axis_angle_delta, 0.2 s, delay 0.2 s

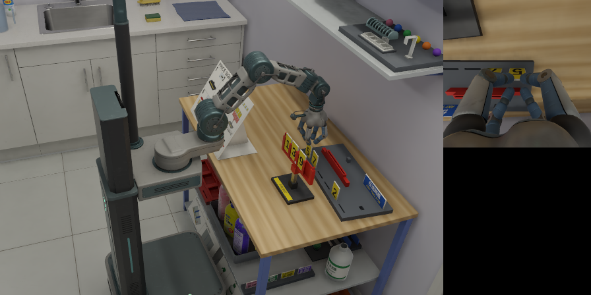R 673 -48 930, 4 0 -100, 80 60 3, 24, tips 0 -22 157, 21 0 158, 0 22 157, -21 0 157. Base. Camera -338 -1370 2093, 32 73 -61, 93 -38 4

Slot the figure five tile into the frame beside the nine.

position: -0.1 0.0 -2.6; rotation: 0.09 1.00 0.00 2.2; gripper: 2.5; thumb: 0.0 0.0 0.1; index: 0.0 0.0 0.0; middle: 0.0 0.0 0.0; ring: 0.0 0.0 0.0
base: 0.0 0.0 0.0
